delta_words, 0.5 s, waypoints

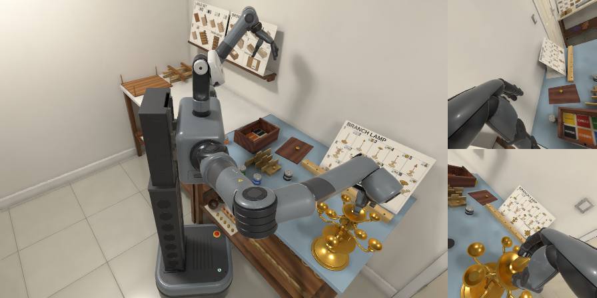R 482 658 529, 0 100 0, 64 0 77, 35, tips 17 21 124, 26 72 125, 6 72 125, -13 40 66. L 243 470 1383, 1 100 0, -99 1 11, 96, tips 17 13 122, 29 -106 123, 6 -107 125, -18 -107 121. Base. Camera 966, 3 63 77, 100 -5 0

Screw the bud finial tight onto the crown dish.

R up 3 away 3 ccw 58 close 9t500506500i499495500m500495500r500500500 L right 0 tipaway 0t500500500 B500500500
